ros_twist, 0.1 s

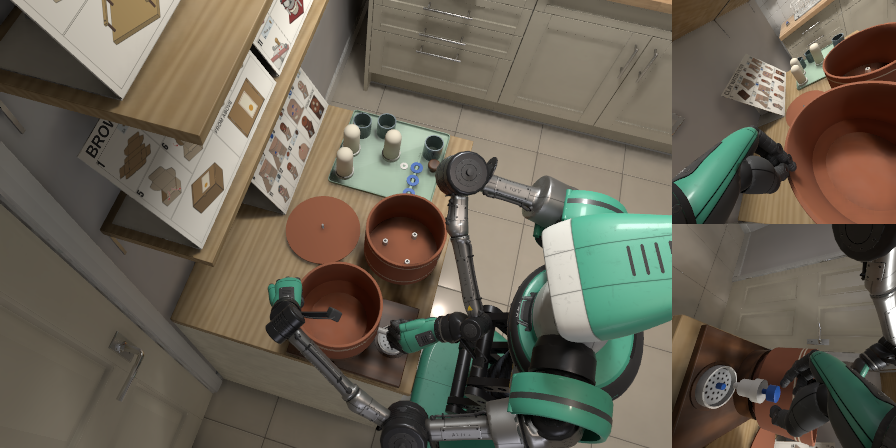R 354 71 166, 52 -42 -75, 62 78 0, 16, tips 15 25 124, 16 69 125, 6 43 74, -10 40 65, -21 39 59. L 604 95 214, 1 -1 -100, -38 93 -1, 0, tips 16 -55 119, 25 -51 126, 6 -46 123, -10 -41 62, -22 -40 57. Base. Camera 382 484 1556, 13 -42 -90, -96 -29 0

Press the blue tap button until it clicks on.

right_twist: {linear: {x: 0.003, y: 0.004, z: -0.028}, angular: {x: 0.00, y: 0.00, z: 0.00}}
right_gripper: {position: 0.020}
right_thumb: {thumb_x: 0.000, thumb_y: 0.000, thumb_z: 0.000}
right_index: {index_x: 0.000, index_y: 0.000, index_z: 0.000}
right_middle: {middle_x: 0.000, middle_y: 0.000, middle_z: 0.000}
right_ring: {ring_x: 0.000, ring_y: 0.000, ring_z: 0.000}
right_little: {little_x: 0.000, little_y: 0.000, little_z: 0.000}
left_twist: {linear: {x: 0.000, y: 0.000, z: 0.000}, angular: {x: 0.00, y: 0.00, z: 0.00}}
left_gripper: {position: 0.000}
left_thumb: {thumb_x: 0.000, thumb_y: 0.000, thumb_z: 0.000}
left_index: {index_x: 0.000, index_y: 0.000, index_z: 0.000}
left_middle: {middle_x: 0.000, middle_y: 0.000, middle_z: 0.000}
left_ring: {ring_x: 0.000, ring_y: 0.000, ring_z: 0.000}
left_little: {little_x: 0.000, little_y: 0.000, little_z: 0.000}
cmd_vel: {linear: {x: 0.000, y: 0.000}, angular: {z: 0.00}}
